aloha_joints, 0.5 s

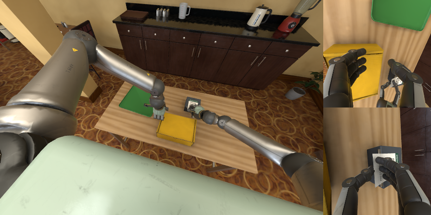R joints 43 38 -78 89 -13 -31 92, 629 -93 85, 62 34 -71, 75 -1 66, 6, tips 0 -12 145, 23 5 146, 0 12 147, -23 19 147. L joints 96 26 -126 113 -55 -25 -8, 498 125 163, 30 0 -95, 95 -1 30, 50, tips 0 34 145, 23 -33 147, 0 -33 147, -23 -33 147. Torso joints 869. Base. Head 16 56. Camera 124 18 803, 53 15 -83, 27 -96 0
[1.669, 0.449, -2.193, 1.970, -0.957, -0.441, -0.134, 0.39, 0.000, 0.034, 0.145, 0.023, -0.033, 0.147, 0.000, -0.033, 0.147, -0.023, -0.033, 0.147, 0.748, 0.668, -1.367, 1.557, -0.230, -0.540, 1.603, 0.05, 0.000, -0.012, 0.145, 0.023, 0.005, 0.146, 0.000, 0.012, 0.147, -0.023, 0.019, 0.147, 0.869, 0.000, 0.000, 0.000, 0.271, 0.979]

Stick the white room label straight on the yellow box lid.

[1.669, 0.449, -2.193, 1.970, -0.957, -0.441, -0.134, 0.40, 0.000, 0.033, 0.145, 0.023, -0.033, 0.147, 0.000, -0.033, 0.147, -0.023, -0.033, 0.147, 0.750, 0.676, -1.361, 1.576, -0.242, -0.550, 1.611, 0.00, 0.000, -0.001, 0.139, 0.023, 0.001, 0.144, 0.000, 0.003, 0.144, -0.023, 0.012, 0.145, 0.869, 0.000, 0.000, 0.000, 0.270, 0.979]
